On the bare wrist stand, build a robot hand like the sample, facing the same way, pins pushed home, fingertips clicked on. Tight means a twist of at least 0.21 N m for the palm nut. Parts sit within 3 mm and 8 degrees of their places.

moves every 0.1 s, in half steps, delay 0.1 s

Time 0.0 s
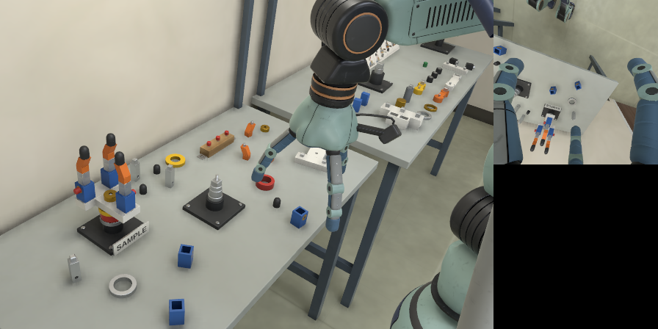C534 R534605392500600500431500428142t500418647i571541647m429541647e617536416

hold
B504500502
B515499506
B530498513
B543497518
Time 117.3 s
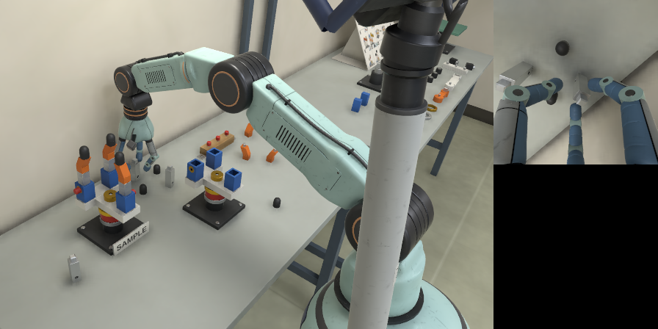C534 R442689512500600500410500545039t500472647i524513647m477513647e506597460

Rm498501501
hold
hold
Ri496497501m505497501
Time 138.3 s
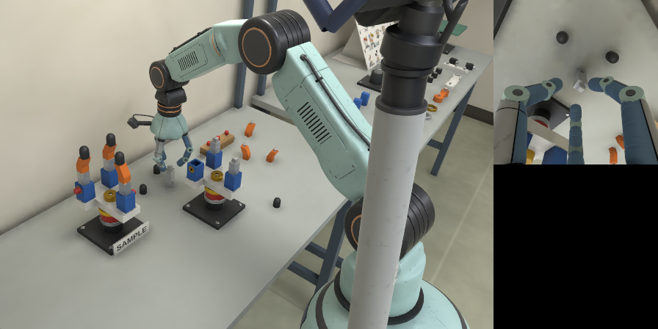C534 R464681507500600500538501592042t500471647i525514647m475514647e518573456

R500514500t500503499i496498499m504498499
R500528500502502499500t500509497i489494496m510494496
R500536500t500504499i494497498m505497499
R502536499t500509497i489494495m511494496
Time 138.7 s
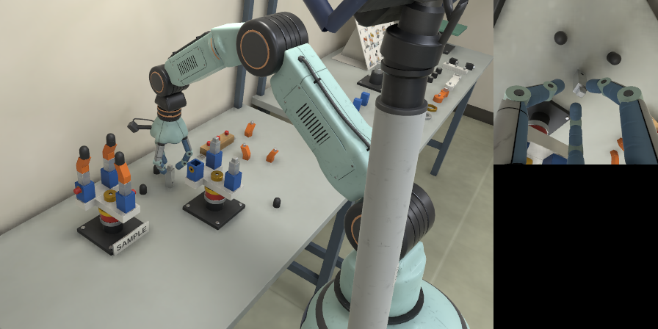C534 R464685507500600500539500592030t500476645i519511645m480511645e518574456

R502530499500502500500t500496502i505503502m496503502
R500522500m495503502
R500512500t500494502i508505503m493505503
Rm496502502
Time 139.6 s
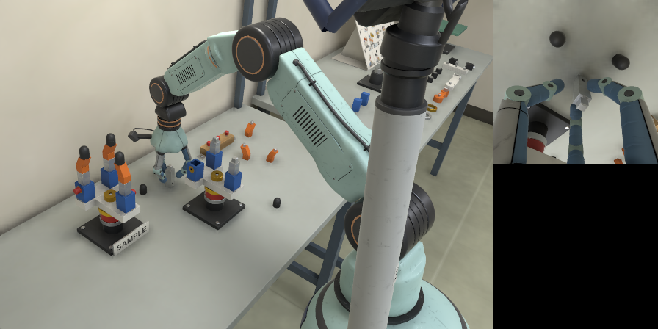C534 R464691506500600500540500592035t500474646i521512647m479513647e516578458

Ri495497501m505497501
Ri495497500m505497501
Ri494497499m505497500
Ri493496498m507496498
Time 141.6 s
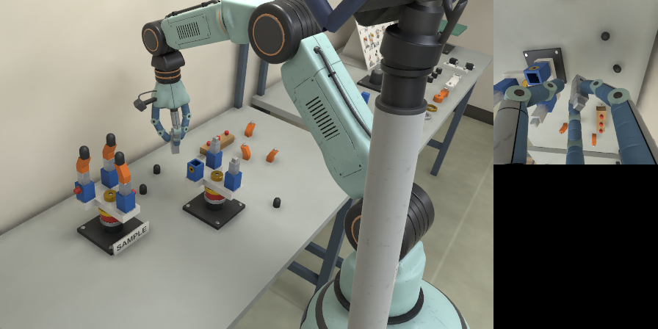C534 R469656499513599495462510592024t500474646i516507648m485507648e522565450

R548472446496426484500
R543480453498446488500
R536486461498468492500
R522502477498486496500
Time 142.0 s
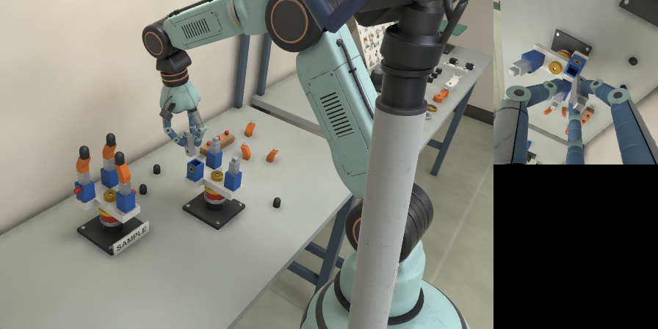C534 R478650490523597501427516567024t500474646i516507648m485507648e528555440

R510516488499496498500
hold
hold
R500500500
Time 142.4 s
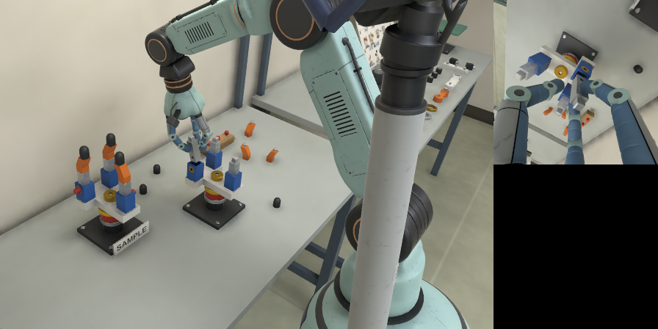C534 R482652486524597502423518562024t500474646i516507648m485507648e529553438

hold
R500502500
R501504497503498496500
R500506496506498495500
R498508496
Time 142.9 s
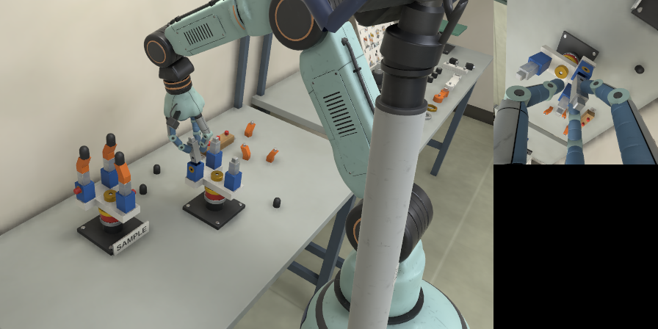C534 R482653486526597504423518562024t500474646i516507648m485507648e529553438

R499508498
R497504499
R495502498
R500502500499500507500
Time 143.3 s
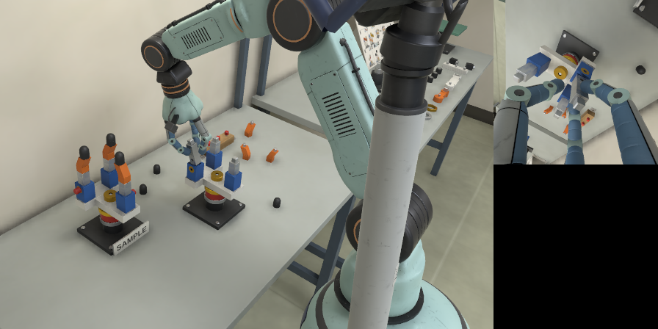C534 R481654486527596505423518562024t500474646i516507648m485507648e528554438

R507504501498500514500
R512506501498500519500
R510506502498498519500
R510506502498500517500
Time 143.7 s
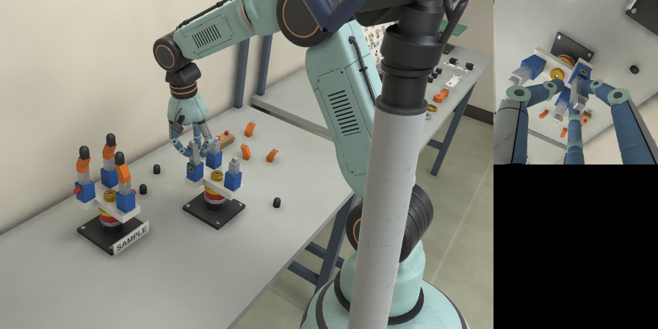C534 R482655486516599504422511561024t500474646i516507648m485507648e532551437

R510506502497500515500
R510508502498500514500
R507508501498500513500
R504510500
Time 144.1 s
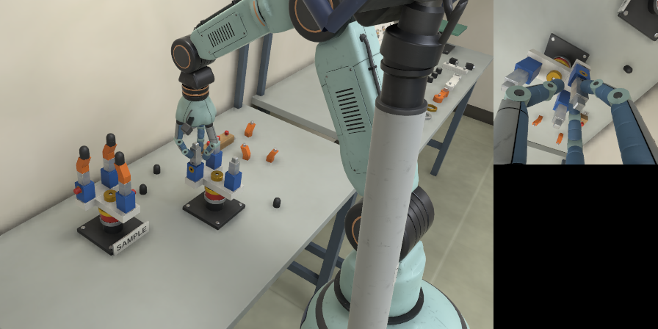C534 R484657486505600502421503561024t500474646i516507648m485507648e536549436

R503510501
R500512500
R500512500
R500512500
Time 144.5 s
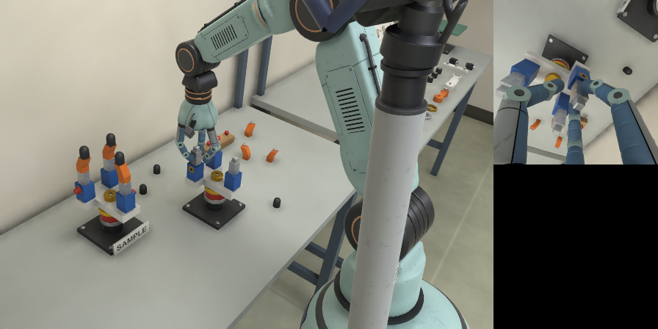C534 R484659486504600501421502561024t500474646i516507648m485507648e537549437

R500512500
hold
R500500500
hold
R500500500
hold
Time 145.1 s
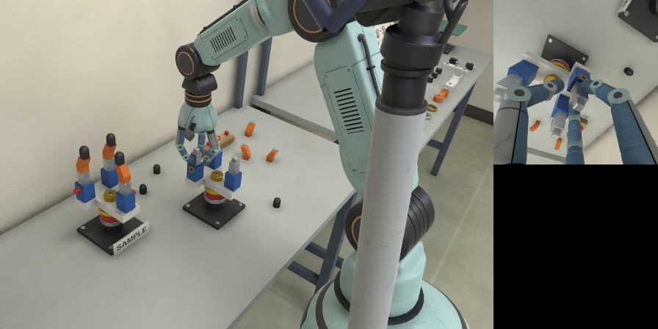C534 R484661486504600501421502561024t500474646i515507648m484507648e536549437

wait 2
Rm506499498
R500498500i497500499m503500499
Ri501500500m499500500
R500496500t500497500i502501500m498501500
R500484500t500495500i504502500m496502500
R500470500t500495500i510507499m489508499
R499456498t500499500i508506498m492507498
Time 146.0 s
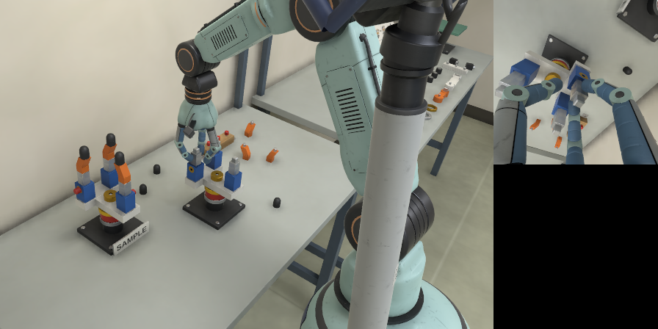C534 R484658486504600501421502561031t500470646i518508648m482508648e537549437

R497446499t500504500i505505498m495505498
R497446499t500504500i501502499m500502499
R500458500500500500500m501500500
R500476500
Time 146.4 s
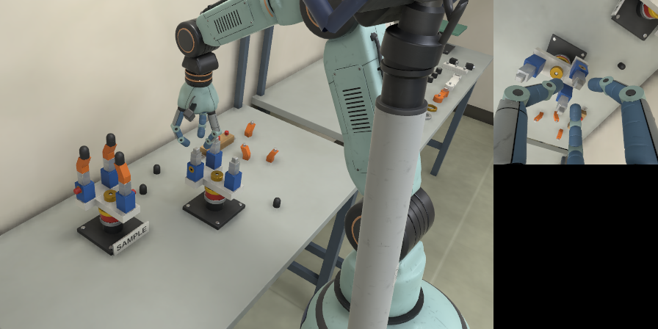C534 R484647486503600502421502561040t500472646i524514646m476514647e540546433

R500492500
Ri499500500
hold
hold
B500497500
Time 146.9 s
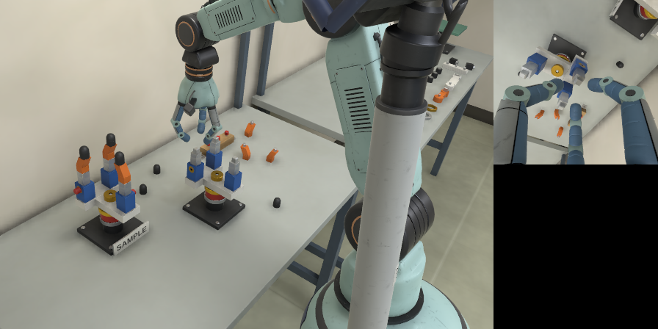C534 R484645486503600502421502561039t500473646i524514646m476514647e541545433

B500492500
B500485500
B500480500
B501475500
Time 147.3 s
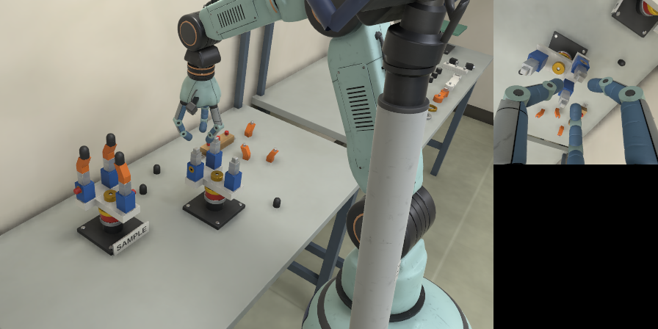C534 R486645488504600502421502561039t500473646i523514646m476514647e543546435

B501471500
B501468500
B501466500
B500465500
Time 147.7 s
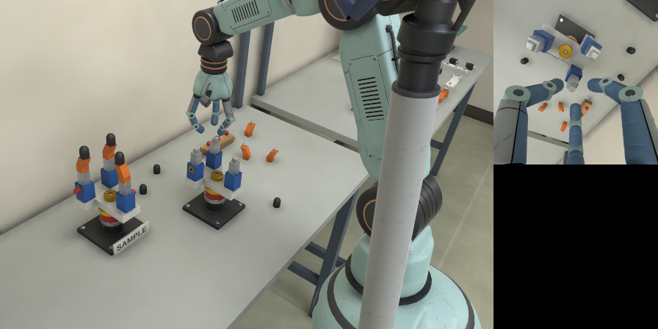C534 R492645499503600502421502561039t500473646i523514646m476514647e549546446

B500465500
B501466500
B501468500
B501471500
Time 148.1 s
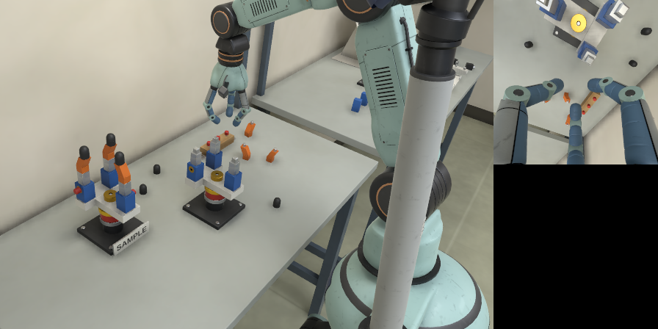C534 R500645510503600502421502561039t500473646i523514646m476514647e558546458

B500476500
B500481500
B500486500
R499500498 B500491500
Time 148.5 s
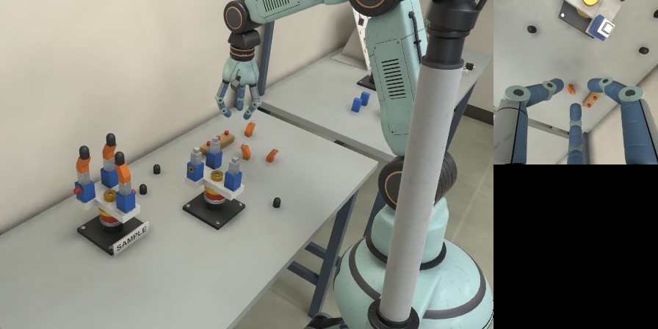C534 R508645521503600501421502561039t500473646i523514646m476514647e564546467

hold
hold
hold
hold
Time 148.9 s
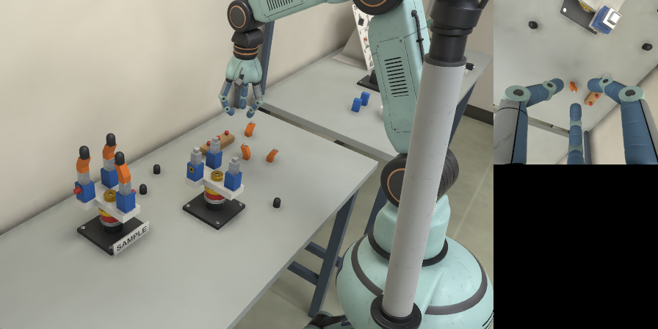C534 R509645522503600502421502561039t500473646i523514646m476514647e566545469

hold
hold
hold
R494502510t500502500i498499500m502499500
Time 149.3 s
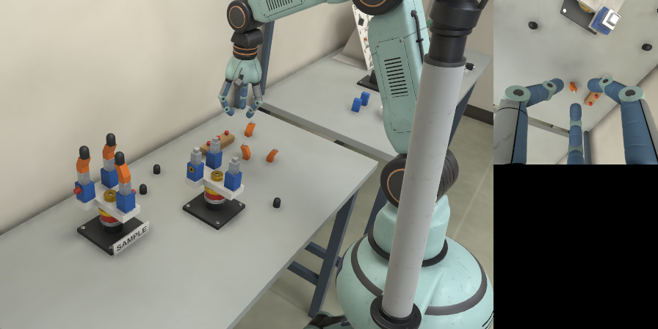C534 R509645522503600502421502561039t500473646i523514646m476514647e566545469

R487510523500496500500t500503499i497498499m504498498
R476534537500486500500t500508497i490494496m511494495
R467558549499476503500t500503499i496498499m505497498
R460576561499466503500t500507497i491495496m510494496
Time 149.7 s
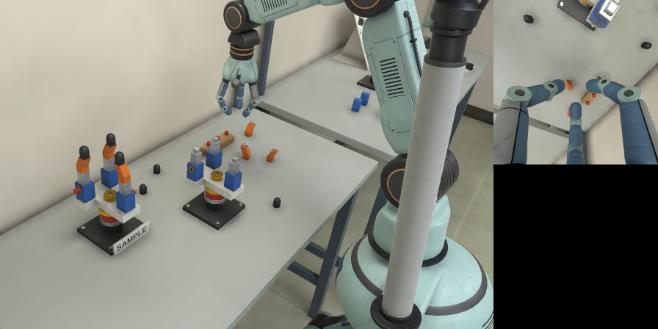C534 R506648527503600502418502557031t500476645i520512645m480511645e562548473

R457586570499460503500t500496502i505503502m495503503
R458590571499458503500t500496502
R459586569499458503500i507504503
R462576561500462504500
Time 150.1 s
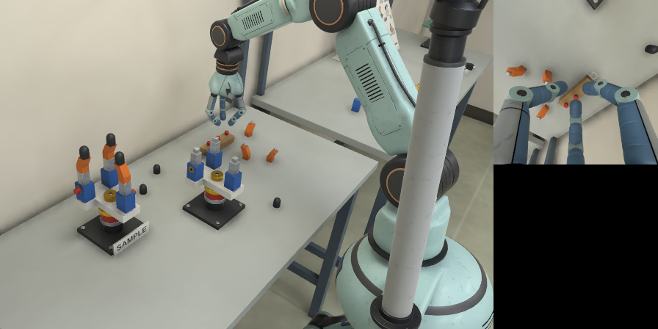C534 R498664539502600501407502536024t500478645i517510644m484509644e551562487

R468566551500470504500
R476556540501480502500
R482548530501488502500
R490540516
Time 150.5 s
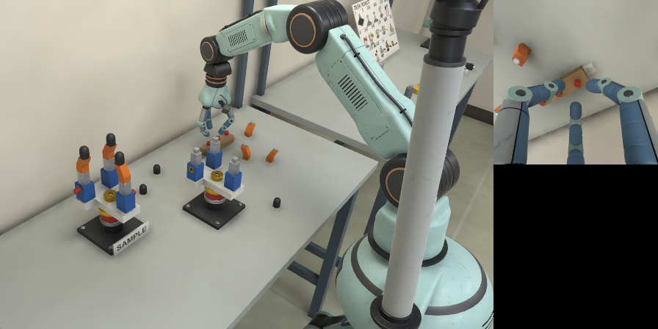C534 R490680551500600499401500512034t500475646i522513646m479512647e543578497

R497530506
R498514501
hold
R500500500
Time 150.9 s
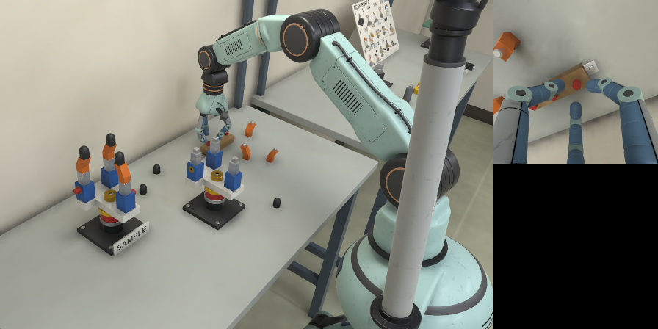C534 R488688554500600500400500508034t500475646i522513646m479512647e541583499

hold
R500502500t500505500i496498500m504498500
R499512498
R498522496
R497522499t500502499i497498499m503498499
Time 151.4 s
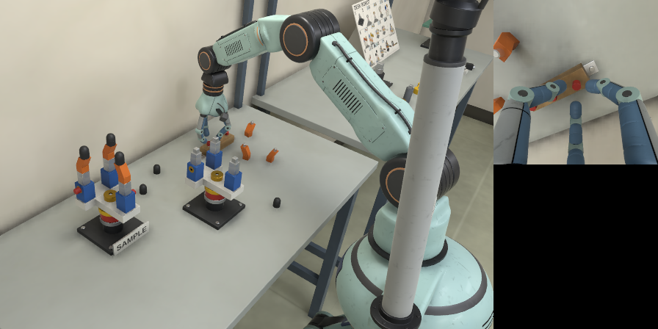C534 R488688554500600500400500508031t500477647i520512646m480512647e541583499

R498518501t500507497i492495496m509495496
R500510500t500503499i497498499m503498499
Rt500506498i493496497m508495497
Rt500496502i504502502m495502502
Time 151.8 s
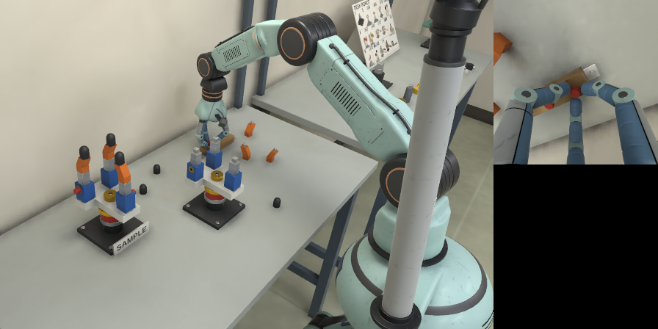C534 R488692554500600500400500508015t500484645i514508644m487507644e540586500

Rt500496502i504502502
Ri505503503m494504503
hold
hold
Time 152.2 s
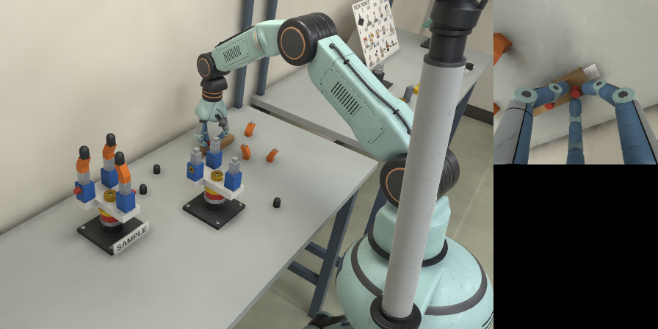C534 R488692554500600500400500508022t500481646i517509646m484509646e540585500

hold
Rt500505500i495497500m505497500
hold
Rt500505500m506497500
Rt500505500i495497499m506496499
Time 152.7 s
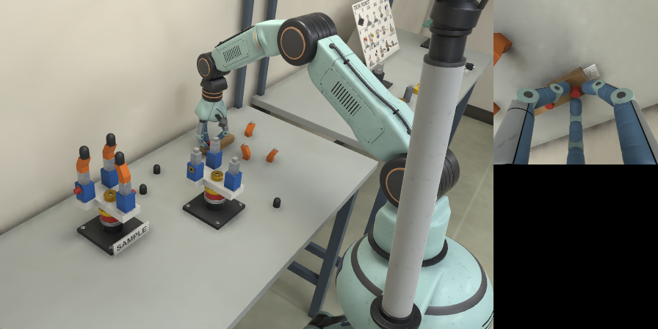C534 R488692554500600500400500508018t500483647i515509647m485509647e540585500

Rt500505500i495497500m506497499
Rt500501500i497499500m505497500
Rt500505497i493496496m507496496
R500502500t500511494i486492491m514492491
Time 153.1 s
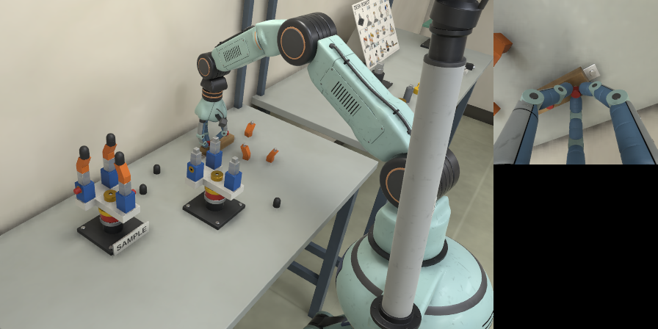C534 R488692554500600500400500508011t500486648i512507648m489507648e540585500

Rt500516491i481489487m519489486
hold
hold
Rm517489488
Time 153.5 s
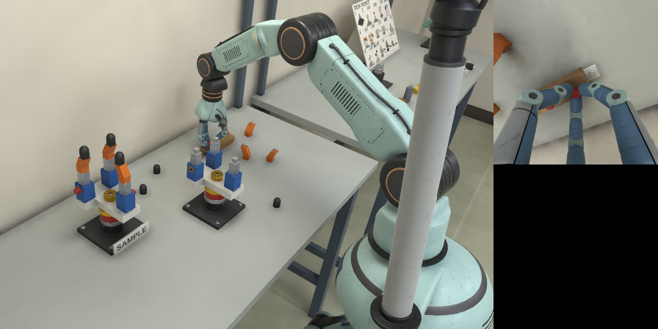C534 R488693554500600500400500508008t500487646i511506646m491506647e540585500

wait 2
R500480500
R502458499
R503436494
R506424486497500499500
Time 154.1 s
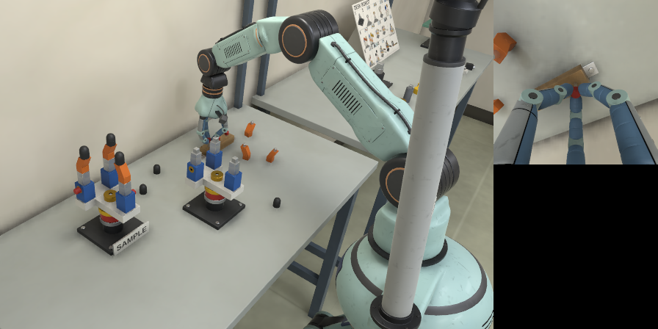C534 R488688554500600500400500508008t500487646i511506646m491506646e541583499

R520428460479498495500
R534444435458496493500
R540468425439494496500
R541488427425492503500
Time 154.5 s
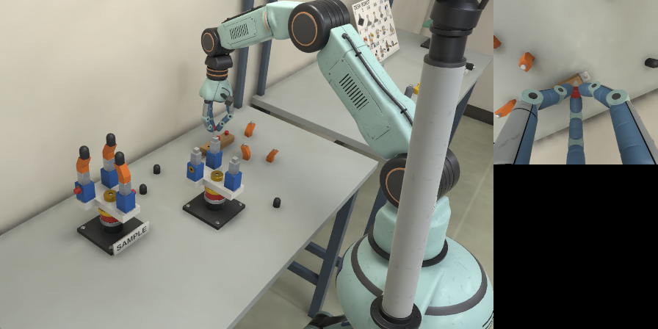C534 R492673545502599485400503507008t500487646i511506646m491506646e545576497

R542500429420494515500
R542502429423500524500
R543502426425506534500
R545504422427512542500
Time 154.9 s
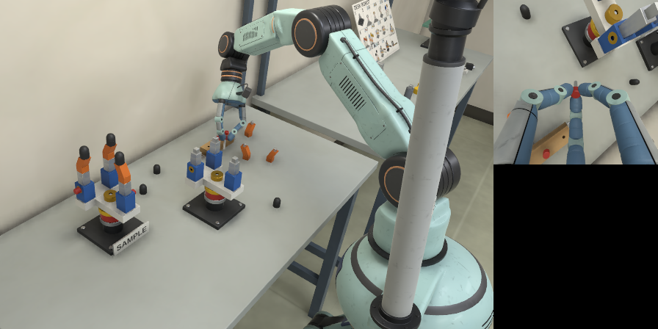C534 R501671528496577436400497502008t500487646i511506646m491506646e549582505

R546504424435520552500
R546504424442530557500
R545504425453536558500
R541504427465538554500
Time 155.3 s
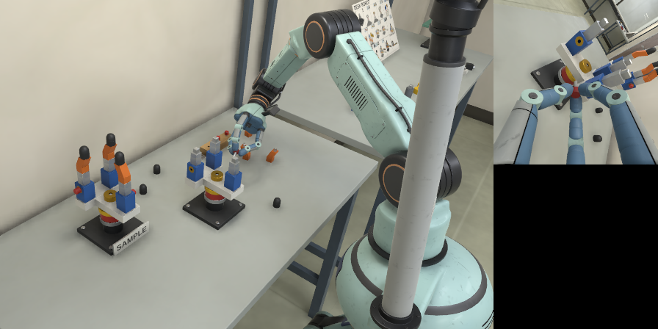C534 R510670511465532412409467525008t500487646i511506646m491506646e557585513

R534502435477530539500
R524502447489518522500
R508502460494508510500
R496502471
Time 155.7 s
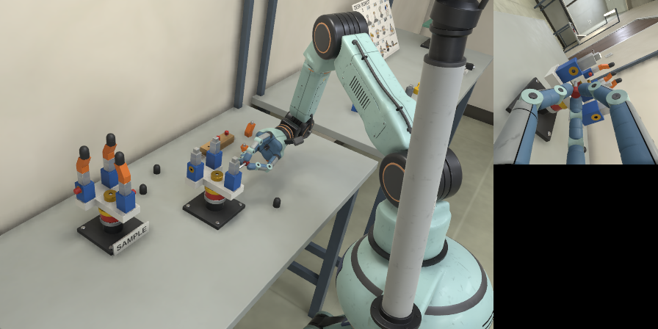C534 R517670497441503419429450550008t500487646i511506646m491506646e562587516

R494500485
hold
R502500499
hold
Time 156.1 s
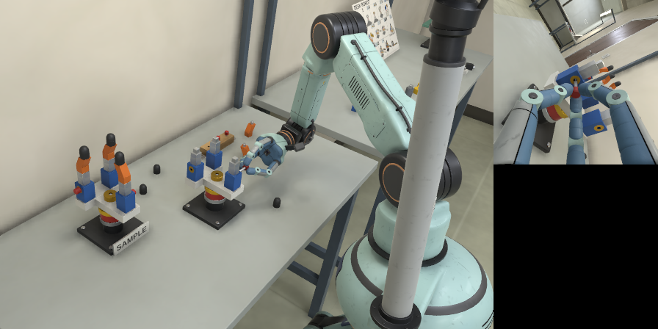C534 R516670493440501420431449551008t500487646i511506646m491506646e561586516

hold
R499502498500502500500
R498502496500504500500
R496502493i482489487m516488488
R495500491
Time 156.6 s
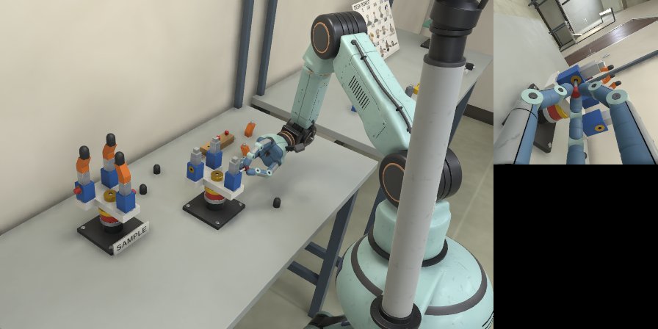C534 R516670493439501421431449552008t500487646i511506646m491506646e561586516

R494500492
R494500492
R494500492i483489488
R494500492
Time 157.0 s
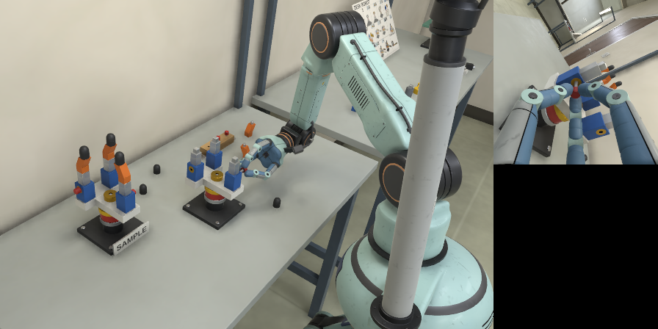C534 R515670491439501421431449552008t500487646i511506646m490505646e560586515

R495500494
R495500494
R494500492
R494500492
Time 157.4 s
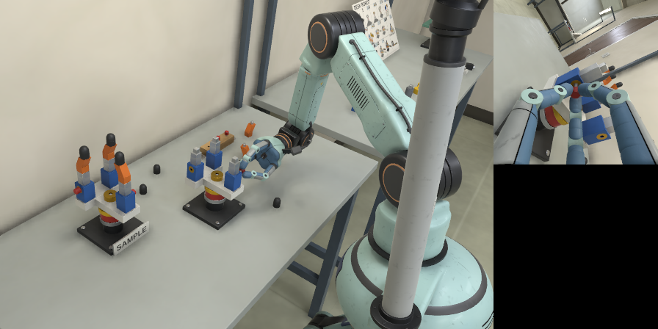C534 R514670489439501421431449552008t500487646i511506646m490505646e558586514

R494500492
R495500494
R497500495
R499500498
